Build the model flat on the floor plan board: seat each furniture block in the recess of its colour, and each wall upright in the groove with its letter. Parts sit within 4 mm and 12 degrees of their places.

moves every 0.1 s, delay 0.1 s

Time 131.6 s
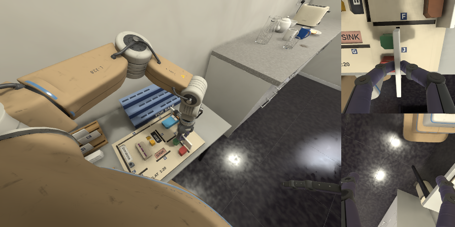C551 R596594257500600500412500548126t500426646i500574647e626506217 L515639324498600499579502561001t500509645i500491646e473540334 E529552

L499512500
L499505499
hold
hold
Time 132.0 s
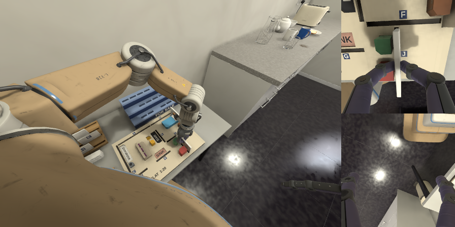C551 R596594257500600500412500548126t500426646i500574647e626506217 L515644324498600500579502561001t500509645i500491646e473543333 E529552

hold
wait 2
L497499500
hold
hold
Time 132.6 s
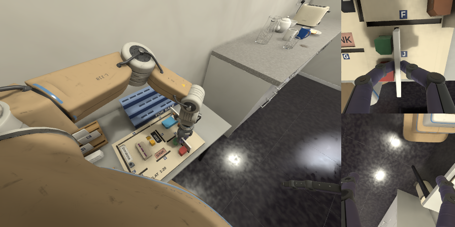C551 R596594257500600500412500548126t500426646i500574647e626506217 L515644324498600500579501561001t500509645i500491646e473543333 E529552

L498498500
hold
hold
L499500500498500501500
L499500500497500501500
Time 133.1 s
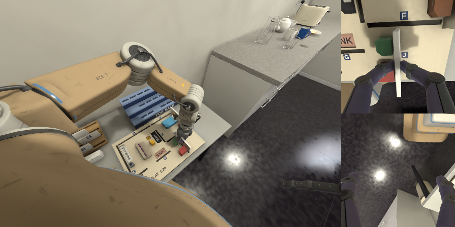C551 R596594257500600500412500548126t500426646i500574647e626506217 L514644324498600499579502561001t500509645i500491646e472543334 E529552

L498501499498500501500
L498501499
L498502499
L499502499
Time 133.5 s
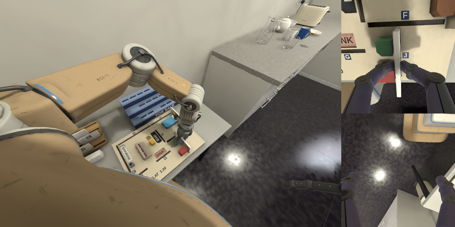C551 R596594257500600500412500548126t500426646i500574647e626506217 L514645324497600497579505561001t500509645i500491646e473544333 E529552

L499503499
L499504500
hold
hold
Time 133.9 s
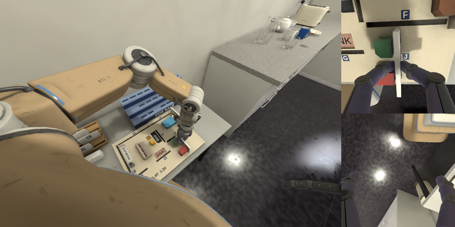C551 R596594257500600500412500548126t500426646i500574647e626506217 L514647324497600497579505561001t500509645i500491646e473545333 E529552

hold
L498499499t500487494i500521489
Lt500499500i500501500
Lt500502500i500498500
Lt500504500i500496500
